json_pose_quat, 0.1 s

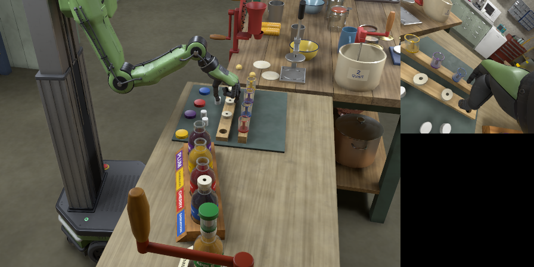R 547 -194 122, 0 -1 -100, 99 -12 0, 32, tips 15 15 124, 15 80 126, 7 44 74, -10 40 66. Base. Camera 526 -1524 941, -5 81 -59, 100 5 -1
{"arm": {"position": [0.547, -0.194, 0.122], "rotation": [0.001, 0.750, 0.662, -0.003], "gripper": 0.032, "thumb": [0.015, 0.015, 0.124], "index": [0.015, 0.080, 0.126], "middle": [0.007, 0.044, 0.074], "ring": [-0.010, 0.040, 0.066]}, "base": [0.000, 0.000, 0.000]}

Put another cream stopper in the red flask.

{"arm": {"position": [0.550, -0.170, 0.096], "rotation": [-0.001, 0.724, 0.690, -0.002], "thumb": [0.015, 0.015, 0.125], "index": [0.015, 0.079, 0.126], "ring": [-0.010, 0.040, 0.065]}}
